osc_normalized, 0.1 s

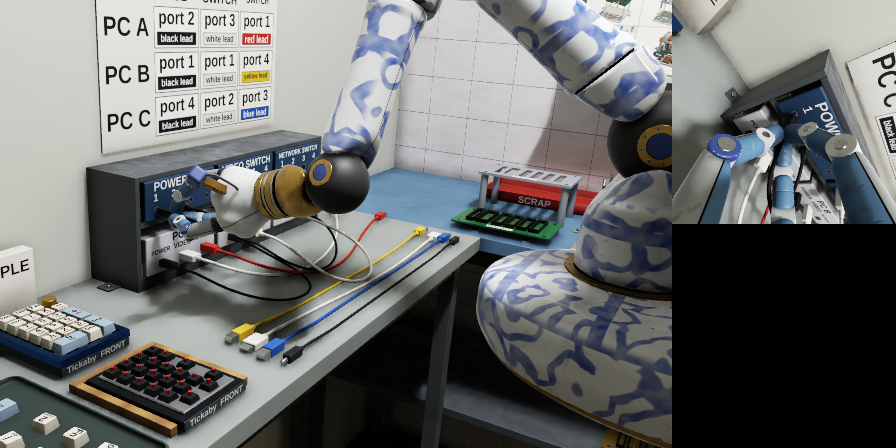R 595 230 118, 94 4 -34, 21 -85 48, 2, tips 0 -9 147, 8 4 146, -9 4 147. Base. Camera -35 862 383, 50 -82 -29, -84 -54 6

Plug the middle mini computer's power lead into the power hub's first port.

[0.007, -0.001, 0.001, 0.000, 0.000, 0.000, 1.00, 0.000, 0.000, 0.000, 0.000, 0.000, 0.000, 0.000, 0.000, 0.000, 0.000, 0.000, 0.000]
